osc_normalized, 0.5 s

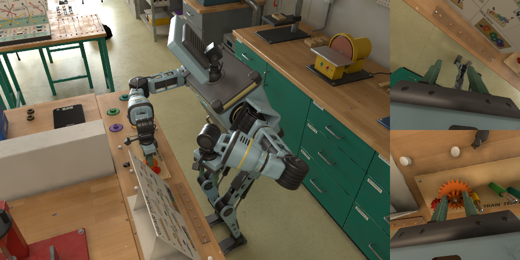R 476 47 58, 0 1 -100, -4 -100 -1, 33. L 345 383 195, 0 0 -100, 31 -95 0, 60. Base. Camera 777 1168 1131, -34 -71 -62, -90 44 -1

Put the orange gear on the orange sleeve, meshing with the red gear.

[0.000, 0.001, 0.000, -0.012, 0.006, 0.000, 0.13, 0.000, 0.000, 0.000, 0.000, 0.000, 0.000, -0.08, 0.000, 0.000, 0.000]
